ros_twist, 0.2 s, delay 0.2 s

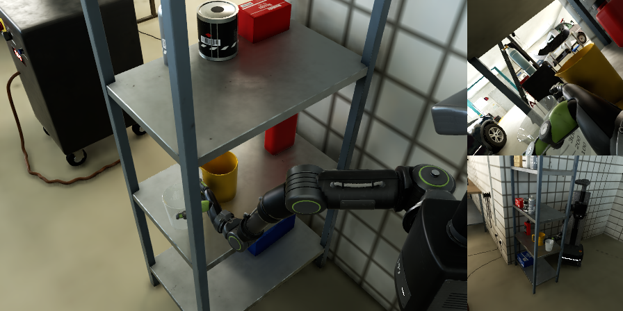R 643 -317 101, 100 -1 -1, -1 -100 0, 83, tips 16 -18 107, 25 115 100, 7 117 105, -11 114 104, -32 110 80. Camera 404 514 1096, 8 -71 -70, -99 -11 0

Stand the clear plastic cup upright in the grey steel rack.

twist: {linear: {x: -0.056, y: 0.045, z: 0.203}, angular: {x: 0.00, y: 0.00, z: 0.00}}
gripper: {position: 0.083}
thumb: {thumb_x: 0.000, thumb_y: 0.000, thumb_z: 0.000}
index: {index_x: 0.000, index_y: 0.000, index_z: 0.000}
middle: {middle_x: 0.000, middle_y: 0.000, middle_z: 0.000}
ring: {ring_x: 0.000, ring_y: 0.000, ring_z: 0.000}
little: {little_x: 0.000, little_y: 0.000, little_z: 0.000}
